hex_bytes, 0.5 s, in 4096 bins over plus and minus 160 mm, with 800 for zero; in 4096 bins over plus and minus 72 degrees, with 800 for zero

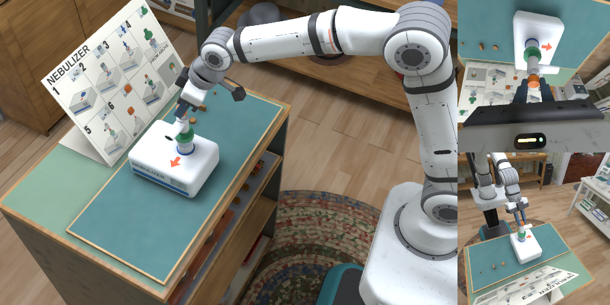R -122 852 809, -45 89 12, -26 0 -97, 24. Camera 1105, -1 79 62, 100 1 0

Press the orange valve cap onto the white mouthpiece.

84580B87B800800800FFF
